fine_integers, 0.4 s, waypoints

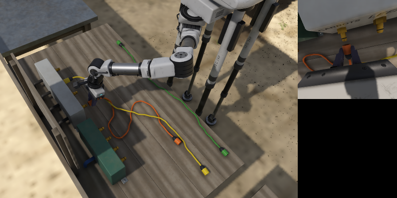R 813 -30 69, 23 -1 -97, -1 -100 1, 22. Base. Camera 1081 673 1133, -39 -43 -82, -79 60 6
81295,-2966,6936,31068,-90,3653,2200,0,0,0

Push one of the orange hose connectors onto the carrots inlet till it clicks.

81592,-2924,6944,31067,-94,3655,0,16,-4,0
